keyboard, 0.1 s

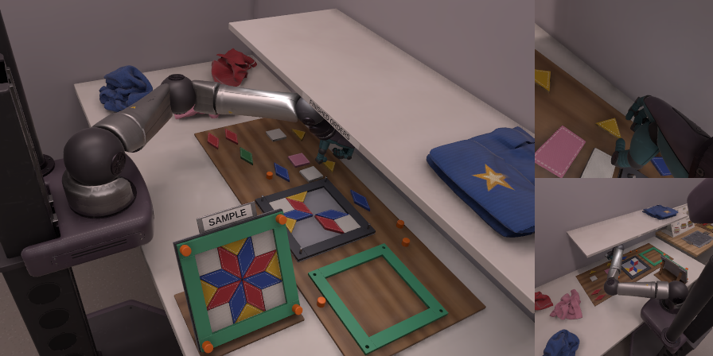R 237 809 1067, -1 100 0, 87 0 49, 23, tips 17 21 107, 16 73 107, 6 43 74, -10 40 66, -22 39 59. Base. Camera 851, 4 64 77, 100 -7 0

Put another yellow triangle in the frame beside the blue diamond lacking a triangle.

> f3 w2
